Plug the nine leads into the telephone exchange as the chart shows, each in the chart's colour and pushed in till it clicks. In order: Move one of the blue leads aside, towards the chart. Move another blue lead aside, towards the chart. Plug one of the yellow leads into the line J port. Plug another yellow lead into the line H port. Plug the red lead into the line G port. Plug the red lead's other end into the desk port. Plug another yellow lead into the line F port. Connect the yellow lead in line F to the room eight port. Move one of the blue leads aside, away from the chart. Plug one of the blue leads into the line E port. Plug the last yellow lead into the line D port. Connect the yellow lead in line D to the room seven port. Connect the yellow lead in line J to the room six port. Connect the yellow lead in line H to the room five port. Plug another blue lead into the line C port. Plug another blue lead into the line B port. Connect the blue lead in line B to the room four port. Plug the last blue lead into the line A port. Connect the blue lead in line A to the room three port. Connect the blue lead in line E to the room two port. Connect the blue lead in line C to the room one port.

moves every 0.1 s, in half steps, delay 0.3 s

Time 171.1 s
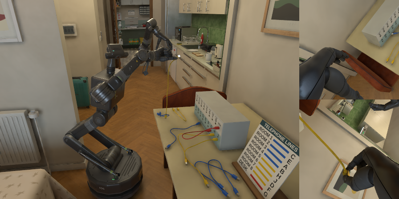C524 R533569554599505484516500599000t515536624i517557625m506545563r490543556l478541551e432600492 L523575666500600500404500528096t515512623i521394624m504394625r487393622l472396602e482585722

hold
hold
hold
hold
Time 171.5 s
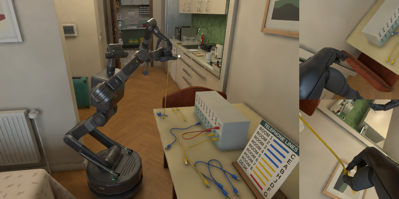C524 R533569554599505484516500599000t515536624i517557625m506545563r490543556l478541551e432600492 L523575666500600500404500528096t515512623i521394624m504394625r487393622l472396602e482585722

hold
hold
hold
Rt506527488
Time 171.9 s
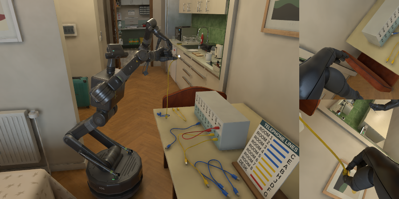C524 R533569554599505484516500599000t515536624i517557625m506545563r490543556l478541551e432600492 L523575666500600500404500528096t515512623i521394624m504394625r487393622l472396602e482585722

hold
hold
hold
hold
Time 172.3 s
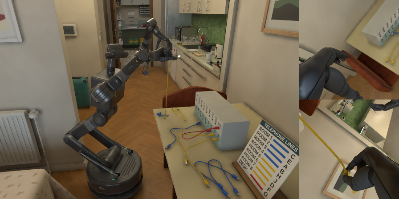C524 R533569554599505484516500599000t516536624i517556625m506545563r490543556l478541551e432600492 L523575666500600500404500528096t515512623i521394624m504394625r487393622l472396602e482585722

R501500470
R508502434500498500500e482522485
R513504397
R515504375500496500500
